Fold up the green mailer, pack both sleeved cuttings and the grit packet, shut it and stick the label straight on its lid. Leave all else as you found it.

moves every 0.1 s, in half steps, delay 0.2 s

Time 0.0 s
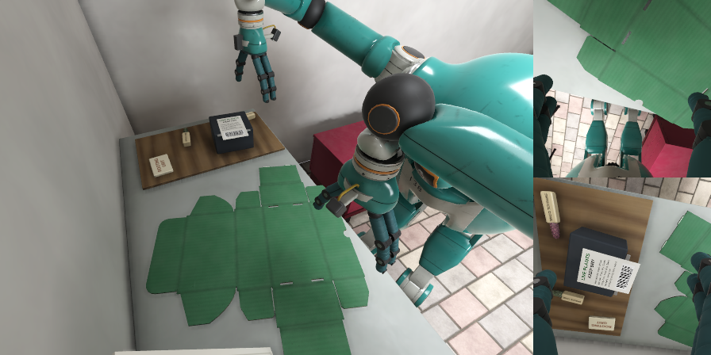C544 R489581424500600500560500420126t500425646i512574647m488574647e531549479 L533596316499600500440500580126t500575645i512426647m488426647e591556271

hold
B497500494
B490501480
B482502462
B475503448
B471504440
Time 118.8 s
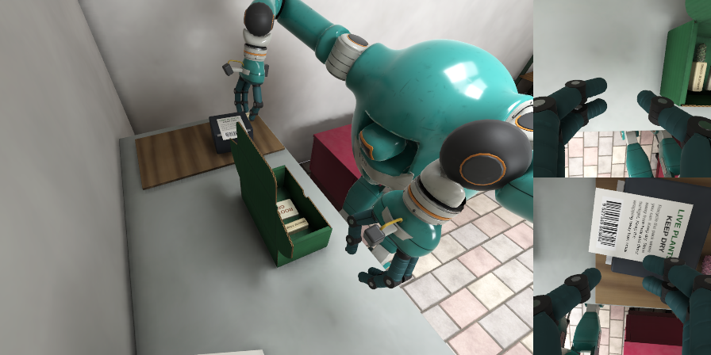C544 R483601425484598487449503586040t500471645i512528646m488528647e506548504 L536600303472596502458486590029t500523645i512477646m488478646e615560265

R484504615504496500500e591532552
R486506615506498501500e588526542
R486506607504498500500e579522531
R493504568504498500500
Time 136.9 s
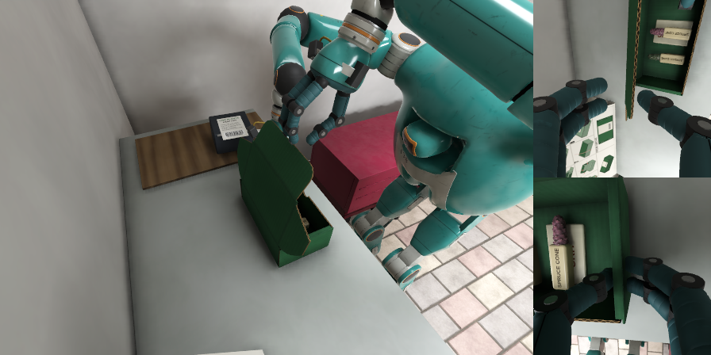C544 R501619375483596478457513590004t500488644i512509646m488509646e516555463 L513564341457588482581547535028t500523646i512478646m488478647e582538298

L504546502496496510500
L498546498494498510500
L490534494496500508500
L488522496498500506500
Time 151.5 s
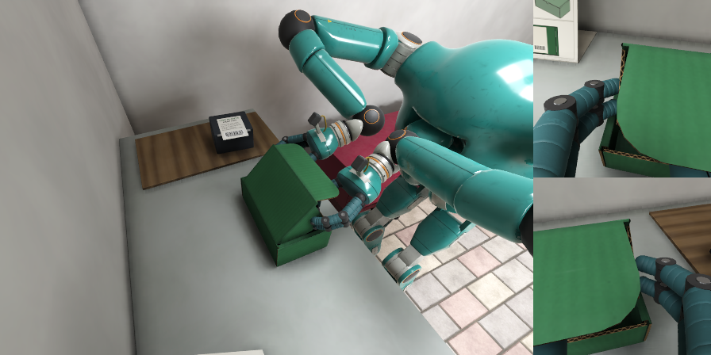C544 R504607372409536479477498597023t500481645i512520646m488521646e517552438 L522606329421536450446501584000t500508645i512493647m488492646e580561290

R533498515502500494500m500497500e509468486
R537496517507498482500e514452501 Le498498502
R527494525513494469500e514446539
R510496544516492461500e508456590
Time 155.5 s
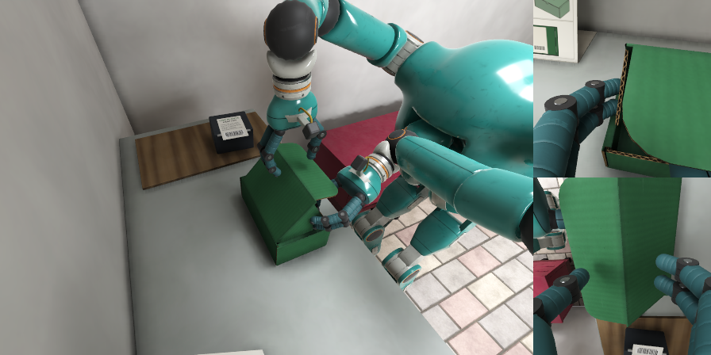C544 R511587351508600504408509461064t500459646i512540647m488540647e526538421 L522606329421536450447501584000t500508645i512494647m488492647e580561290

R500518504 Lt500493497i500506497m500506497
Lt500502500i500499500m500499500
Lt500503500i500497500m500497500
Lt500504500i500497500m500497500
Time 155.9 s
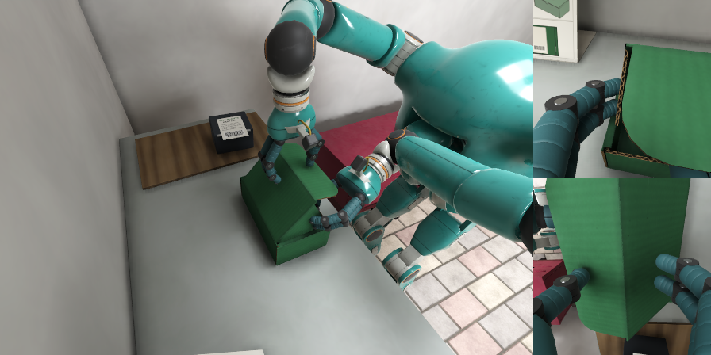C544 R511593352508600504409509460064t500459646i512540647m488540647e525541422 L521606329421536450447501584000t500507645i512494646m488492646e580561290

Lt500504500i500496500m500496500
Lt500510501i500489500m500491500
hold
Li500493500
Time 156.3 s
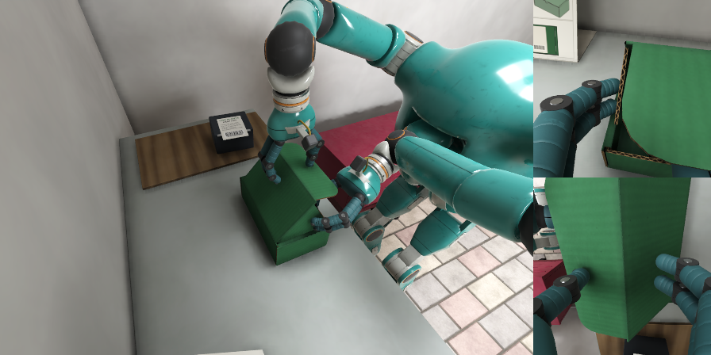C544 R511593352508600504409509460064t500459646i512540647m488540647e524541423 L521606329422536450446502584004t500511645i512491647m488489647e580561290

Li500497500
L502500502
Rt500500499 L516500511500498500500e490492512
L531498521502498498500e485478527
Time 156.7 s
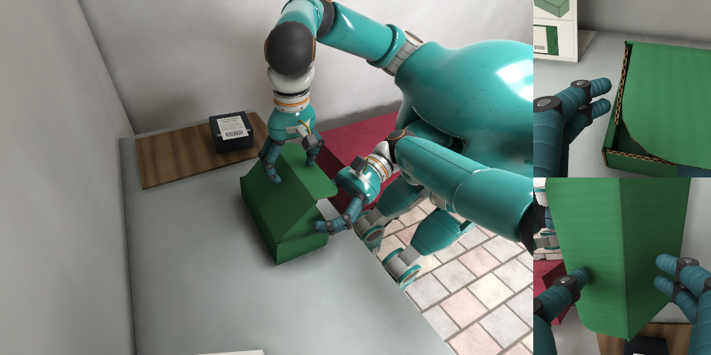C544 R511592352508600504409509460064t500459646i512540647m488540647e524541422 L521606329422536450446502584021t500520646i512481647m488481647e580561290

L537496523506500488500e495462516
L539496514511502476500e512464498
Rt500499500 L537494487515506465500
L536494459518508457500
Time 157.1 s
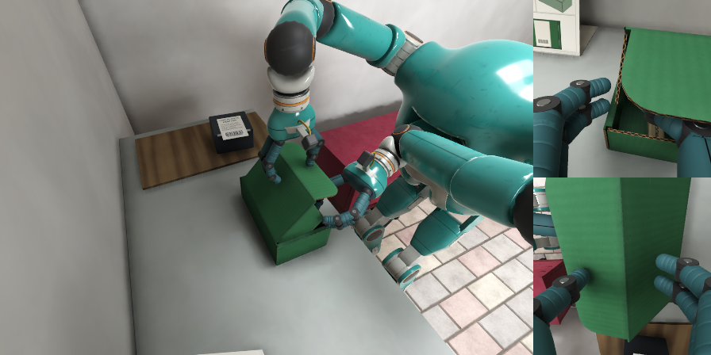C544 R511592352508600504409509460064t500459645i512540647m488540647e524541422 L527606333423540450446502584022t500520646i512481647m488481647e578556293

L534488437520508453500
Rt500499501 L523486429526510453500
L487492434543518462500
L454502446561524476500
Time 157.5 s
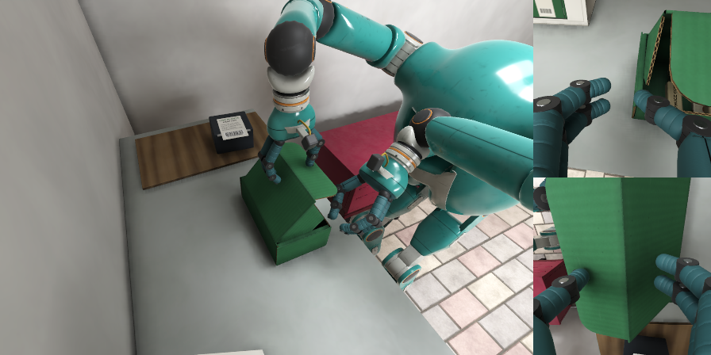C544 R511592352508600504409509460064t500459645i512540647m488540647e524541423 L535605326437567460452507587022t500520646i512481647m488481647e593549280

L434506449569524481500
L428506449569524483500
L426508459563522485500
L427510467560520488500
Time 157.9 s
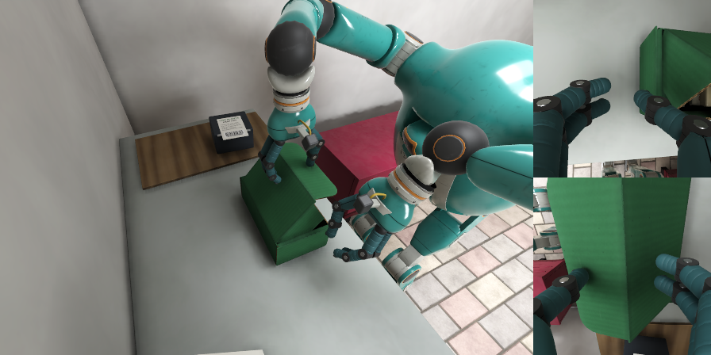C544 R511592352508600504409509460065t500458646i512540647m488540647e524541423 L528605314451587500465480591022t500520646i512481647m488481647e615552268

Rt500501500 L425512483552518490500e433550519
L424514501542516492500
L420514513534514493500
L423516525530510493500
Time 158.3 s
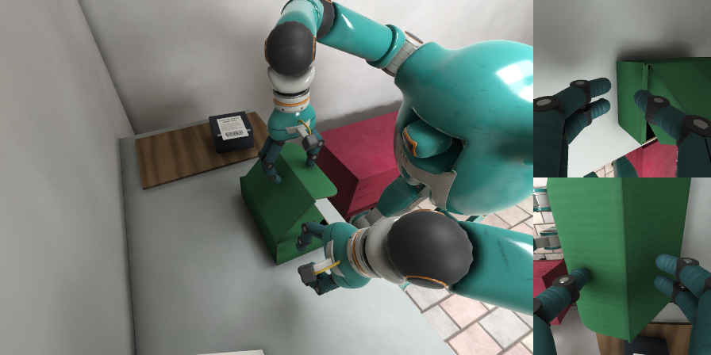C544 R511593352508600504409509460065t500458646i512540647m488540647e524541422 L513607308464582545474445579022t500520646i512481647m488481647e607562269

L424516543526508495500
L428518561522506495500
L441518582512504498500
L456516598
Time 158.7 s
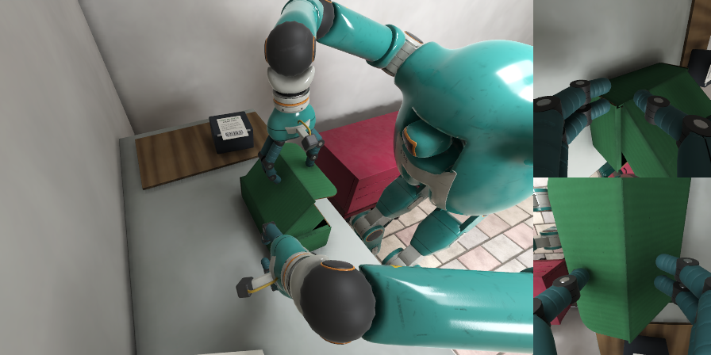C544 R511593352508600504409509460065t500458646i512540647m488540647e524541422 L496610315473570566477429567022t500520646i512481647m488481647e586572282

R500500500 L472510589
R500502500i500499500 L485508573500498500500
R500512500 L494506554
R500522500i500500499 L500506540
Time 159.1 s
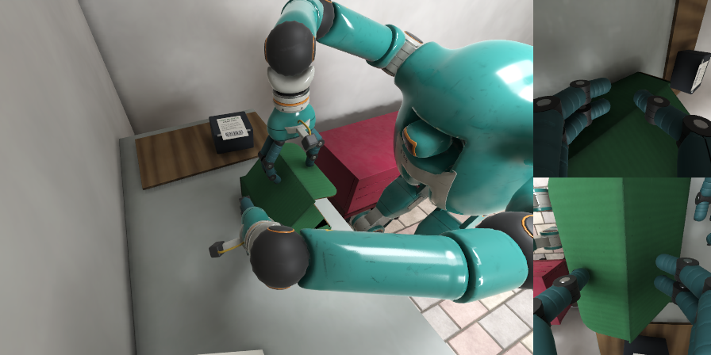C544 R511592352508600504409509460064t500459646i512540647m488540647e524541422 L487613334476567570478426563022t500520646i512481647m488481647e575575294

R502526500498500502500t500505500i500497500m500496500 L503504522
R502524500496500506500t500511499i500492499m500492499e496496508
R500520500495500514500m500491499
R500514500491500522500t500506499m500494499
